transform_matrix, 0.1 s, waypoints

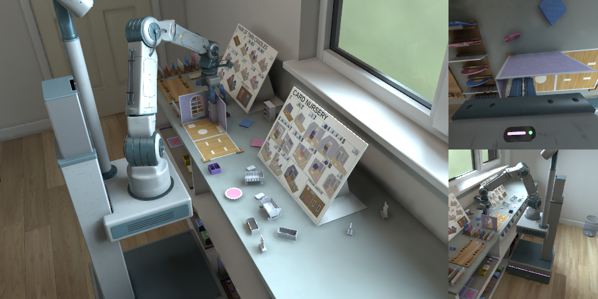R 426 321 833, 0 0 -100, -1 -100 0, 4. Base. Camera -110 -1229 1710, 29 77 -57, 92 -38 -5
matrix: 1.000 -0.014 -0.001 0.426 -0.014 -1.000 -0.003 0.321 -0.001 0.003 -1.000 0.833; gripper: 0.004
base: 0.000 0.000 0.000

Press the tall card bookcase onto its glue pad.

matrix: 1.000 -0.015 0.003 0.427 -0.015 -1.000 -0.001 0.321 0.003 0.001 -1.000 0.828; gripper: 0.007
